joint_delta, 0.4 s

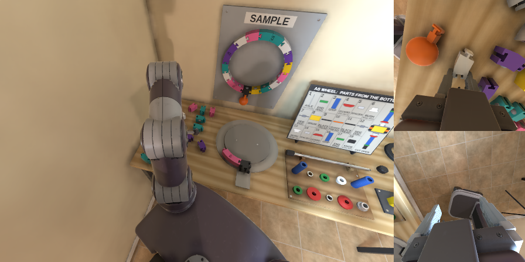R joints 55 12 23 134 1 11 8, 197 -382 836, 0 0 -100, -90 -43 0, 94. L joints 44 21 42 111 2 5 85, 260 383 754, 1 0 -100, 75 67 1, 32. Torso joints 629. Base. Head 40 54. Camera -3 47 1496, 45 38 -81, 64 -77 0

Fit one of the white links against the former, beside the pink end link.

L496451473532488543513468 B500500500 E499500
